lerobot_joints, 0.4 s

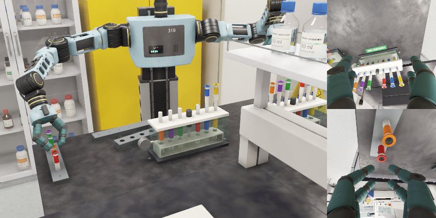R joints 82 64 -92 57 118 -54 -137, 618 -468 121, 49 30 -82, -50 87 2, 27, tips 18 -22 131, 19 22 131, -19 21 131, -19 -22 131. L joints 128 107 -95 121 93 -108 -75, 340 461 293, 26 0 -97, 0 100 0, 112, tips 19 66 131, 19 -66 131, -19 -66 131, -19 66 131. Torso joints 686. Base. Camera 1608 -273 615, -91 16 -38, 18 98 -3
{"right_j1.pos": 81.5, "right_j2.pos": 63.8, "right_j3.pos": -91.5, "right_j4.pos": 57.0, "right_j5.pos": 117.9, "right_j6.pos": -54.3, "right_j7.pos": -136.7, "right_grip.pos": 24, "right_thumb_x.pos": 18.3, "right_thumb_y.pos": -21.8, "right_thumb_z.pos": 130.8, "right_index_x.pos": 18.6, "right_index_y.pos": 21.6, "right_index_z.pos": 131.4, "right_middle_x.pos": -18.6, "right_middle_y.pos": 21.3, "right_middle_z.pos": 131.0, "right_ring_x.pos": -18.6, "right_ring_y.pos": -21.5, "right_ring_z.pos": 131.0, "left_j1.pos": 127.6, "left_j2.pos": 107.2, "left_j3.pos": -94.6, "left_j4.pos": 121.1, "left_j5.pos": 93.2, "left_j6.pos": -107.8, "left_j7.pos": -75.3, "left_grip.pos": 100, "left_thumb_x.pos": 18.6, "left_thumb_y.pos": 66.1, "left_thumb_z.pos": 131.0, "left_index_x.pos": 18.6, "left_index_y.pos": -66.1, "left_index_z.pos": 131.0, "left_middle_x.pos": -18.6, "left_middle_y.pos": -66.1, "left_middle_z.pos": 131.0, "left_ring_x.pos": -18.6, "left_ring_y.pos": 66.1, "left_ring_z.pos": 131.0, "t1.pos": 686.3, "forward.pos": 0.0, "left.pos": 0.0, "turn_left.pos": 0.0}

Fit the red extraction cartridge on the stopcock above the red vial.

{"right_j1.pos": 78.1, "right_j2.pos": 63.0, "right_j3.pos": -91.1, "right_j4.pos": 56.0, "right_j5.pos": 118.9, "right_j6.pos": -51.6, "right_j7.pos": -138.2, "right_grip.pos": 25, "right_thumb_x.pos": 19.0, "right_thumb_y.pos": -22.4, "right_thumb_z.pos": 130.4, "right_index_x.pos": 18.6, "right_index_y.pos": 21.5, "right_index_z.pos": 131.5, "right_middle_x.pos": -18.6, "right_middle_y.pos": 21.1, "right_middle_z.pos": 130.8, "right_ring_x.pos": -18.6, "right_ring_y.pos": -21.1, "right_ring_z.pos": 131.1, "left_j1.pos": 127.6, "left_j2.pos": 107.2, "left_j3.pos": -94.6, "left_j4.pos": 121.0, "left_j5.pos": 93.2, "left_j6.pos": -107.8, "left_j7.pos": -75.3, "left_grip.pos": 100, "left_thumb_x.pos": 18.6, "left_thumb_y.pos": 66.1, "left_thumb_z.pos": 131.0, "left_index_x.pos": 18.6, "left_index_y.pos": -66.1, "left_index_z.pos": 131.0, "left_middle_x.pos": -18.6, "left_middle_y.pos": -66.1, "left_middle_z.pos": 131.0, "left_ring_x.pos": -18.6, "left_ring_y.pos": 66.1, "left_ring_z.pos": 131.0, "t1.pos": 686.3, "forward.pos": -0.2, "left.pos": -0.1, "turn_left.pos": 0.0}
